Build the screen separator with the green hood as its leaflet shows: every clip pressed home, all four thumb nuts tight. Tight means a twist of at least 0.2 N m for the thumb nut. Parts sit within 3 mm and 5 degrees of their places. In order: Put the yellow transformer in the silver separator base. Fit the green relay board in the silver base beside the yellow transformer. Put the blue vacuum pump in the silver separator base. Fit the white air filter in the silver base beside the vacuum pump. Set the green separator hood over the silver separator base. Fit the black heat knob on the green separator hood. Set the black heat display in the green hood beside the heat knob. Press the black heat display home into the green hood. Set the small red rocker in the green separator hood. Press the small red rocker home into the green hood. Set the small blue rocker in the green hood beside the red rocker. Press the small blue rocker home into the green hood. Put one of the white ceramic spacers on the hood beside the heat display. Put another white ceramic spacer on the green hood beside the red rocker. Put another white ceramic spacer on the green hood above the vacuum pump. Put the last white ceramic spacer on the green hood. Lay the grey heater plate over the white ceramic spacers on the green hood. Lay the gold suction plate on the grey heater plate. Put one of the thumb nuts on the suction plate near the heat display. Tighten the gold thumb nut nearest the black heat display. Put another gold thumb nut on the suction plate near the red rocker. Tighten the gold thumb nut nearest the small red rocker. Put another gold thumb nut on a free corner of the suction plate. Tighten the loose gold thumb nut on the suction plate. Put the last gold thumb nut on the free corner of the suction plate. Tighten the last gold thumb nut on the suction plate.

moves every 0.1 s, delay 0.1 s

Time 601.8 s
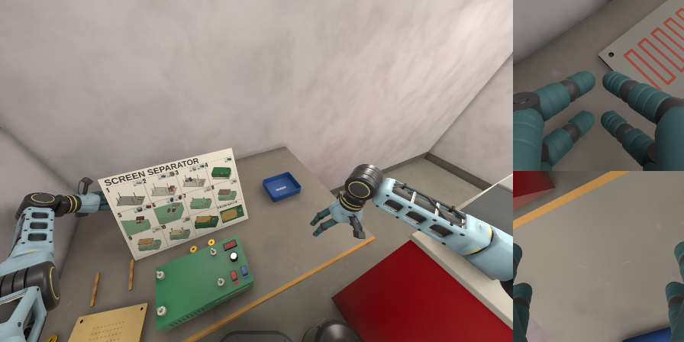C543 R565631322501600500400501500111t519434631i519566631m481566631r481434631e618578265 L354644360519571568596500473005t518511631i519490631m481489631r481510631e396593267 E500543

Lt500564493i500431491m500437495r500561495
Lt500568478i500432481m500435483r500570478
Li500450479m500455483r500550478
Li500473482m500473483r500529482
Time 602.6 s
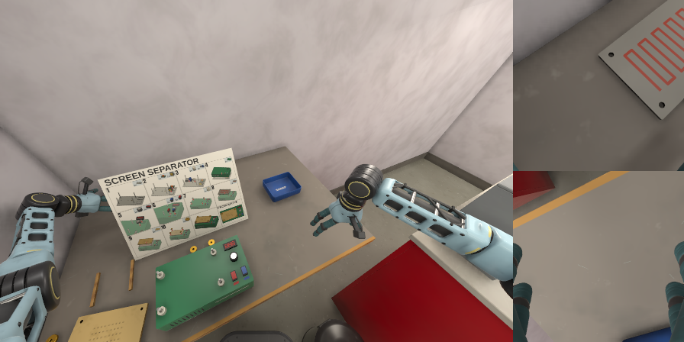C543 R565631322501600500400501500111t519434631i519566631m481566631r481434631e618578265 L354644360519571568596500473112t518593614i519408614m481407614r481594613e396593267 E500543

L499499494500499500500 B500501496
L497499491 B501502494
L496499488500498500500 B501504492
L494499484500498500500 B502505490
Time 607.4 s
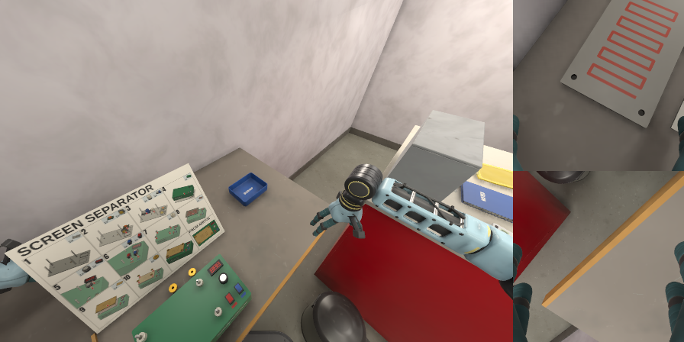C543 R565631322501600500400501500111t519434631i519566631m481566631r481434631e618578266 L344646305520575563595501468112t518570629i519427628m481427627r481574627e396604225 E500543

L513501514497521501500t500496502i500505502m500505502r500493503
L512501514497521501500t500499500i500502501m500503501r500497501
L512501514497521501500t500501500r500499501
L512501514497521501500
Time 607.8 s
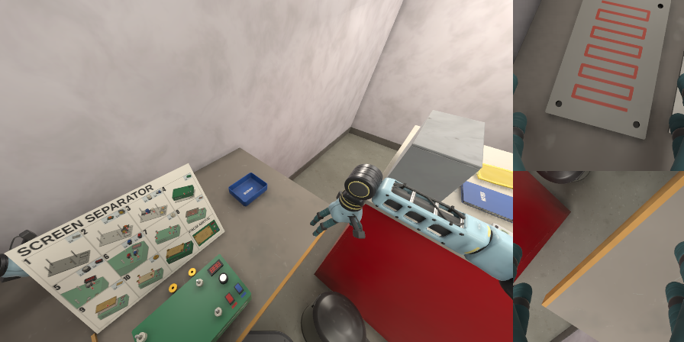C543 R565631322501600500400501500111t519434631i519566631m481566631r481434631e618578266 L348647309532577556586501449112t518568630i519431629m481431629r481569629e392601230 E500543

L512501513497520501500
L509500508498515501500
hold
hold
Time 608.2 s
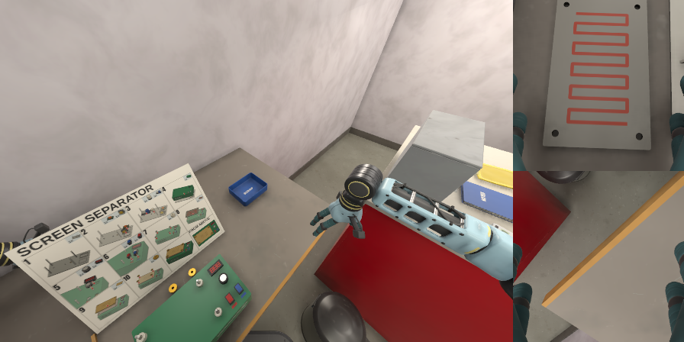C543 R565631322501600500400501500111t519434631i519566631m481566631r481434631e618578266 L352647313542578545573500432112t518570630i519431630m481431629r481569630e388596239 E500543

hold
hold
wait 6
L501500500
L502502501
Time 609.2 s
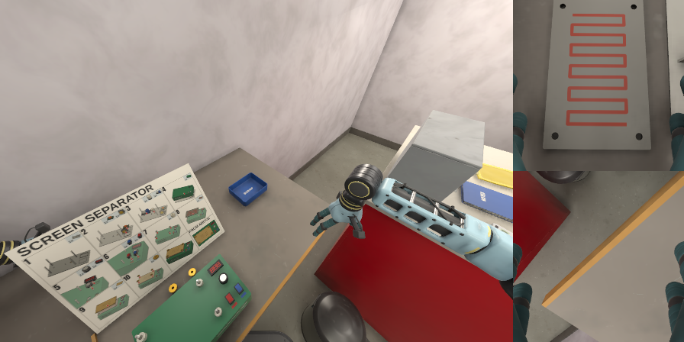C543 R565631322501600500400501500111t519434631i519566631m481566631r481434631e618578266 L352647313543579545573500431112t518570630i519431630m481431629r481569630e388596240 E500543

L503504502
L504505503
L504505503
L504505503
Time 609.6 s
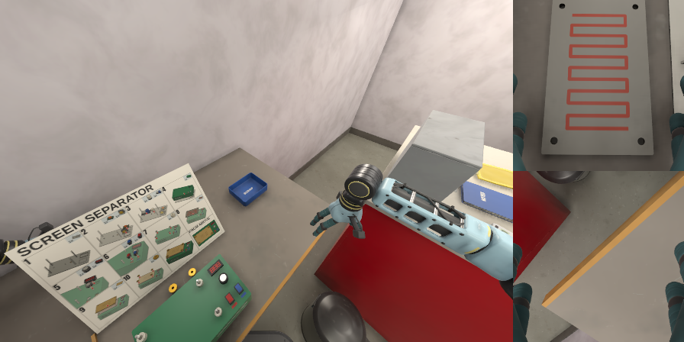C543 R565631322501600500400501500111t519434631i519566631m481566631r481434631e618578266 L353649314543579545573500431112t518570630i519431630m481431629r481569630e388596241 E500543

L504506502
L504506502
L504505502
L504505502
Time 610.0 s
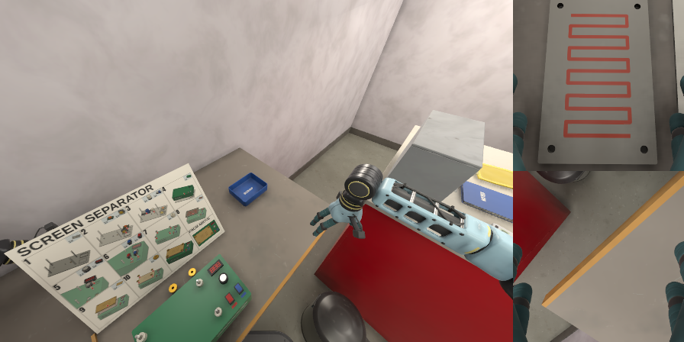C543 R565631322501600500400501500111t519434631i519566631m481566631r481434631e618578266 L354651315543579545573500431112t518570630i519431630m481431629r481569630e389597242 E500543

L504505502
L503504501
L502503501
L501503500
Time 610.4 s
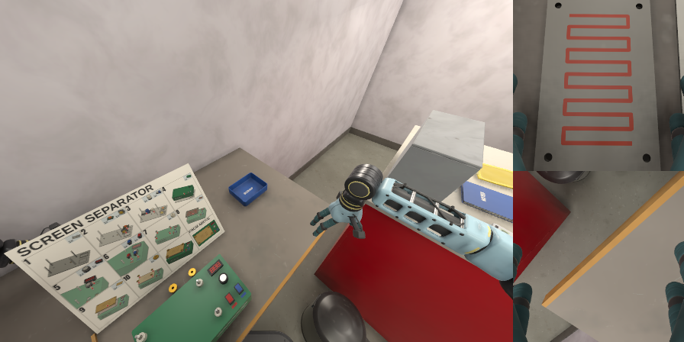C543 R565631322501600500400501500111t519434631i519566631m481566631r481434631e618578266 L355653316543579545573500431112t518570630i519431630m481431629r481569630e389598242 E500543

L501503500
L500503499
L500503500
L500502500
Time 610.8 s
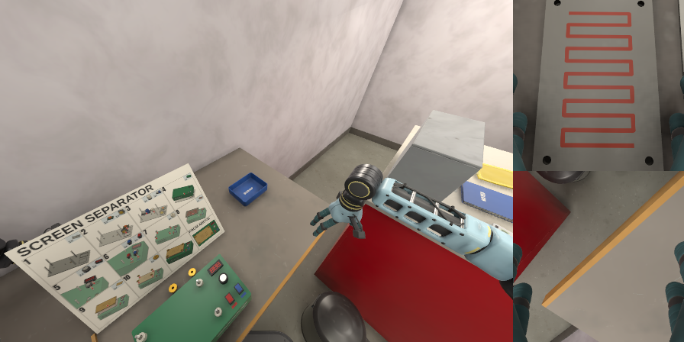C543 R565631322501600500400501500111t519434631i519566631m481566631r481434631e618578266 L354654316543579545573500431112t518570630i519431630m481431629r481569630e390598243 E500543

L501502500
L501502499
hold
hold
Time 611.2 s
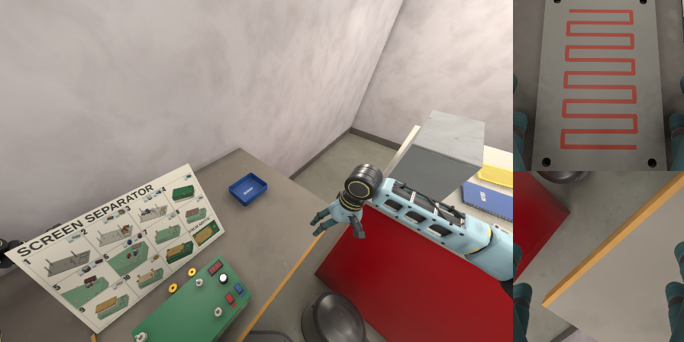C543 R565631322501600500400501500111t519434631i519566631m481566631r481434631e618578266 L354655316543579545573500431112t518570630i519431630m481431629r481569630e390598244 E500543

hold
Lt500491502i500506502m500503502r500493502
hold
Lt500494501i500505501r500494501
Lt500496500i500506500m500504501r500494501
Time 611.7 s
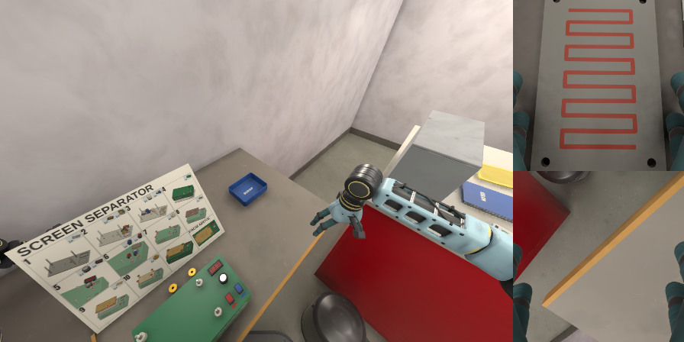C543 R565631322501600500400501500111t519434631i519566631m481566631r481434631e618578266 L354655316543579545573500431109t518561632i519436631m481433631r481565631e389598244 E500543

Lt500496500m500504501r500494501
Li500505500m500506501r500493501
Lt500496499i500505500m500506500
Lt500497499i500505500r500499500
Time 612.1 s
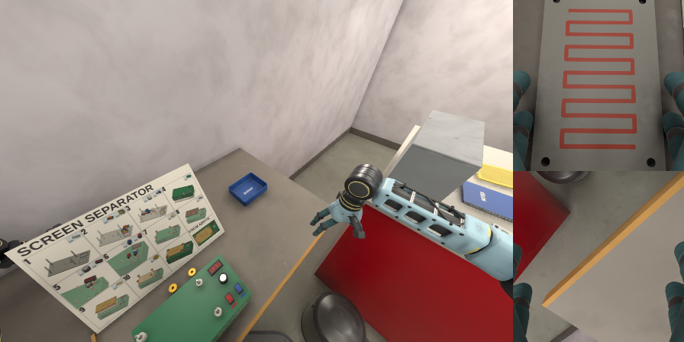C543 R565631322501600500400501500111t519434631i519566631m481566631r481434631e618578266 L354655316543579545573500431099t518557632i519442631m481437631r481562630e389598244 E500543

Lt500496500i500505500m500503500r500499501
Lt500495500i500505500m500500501
Lt500495500i500505500m500500501r500499501
Lt500495500i500505500
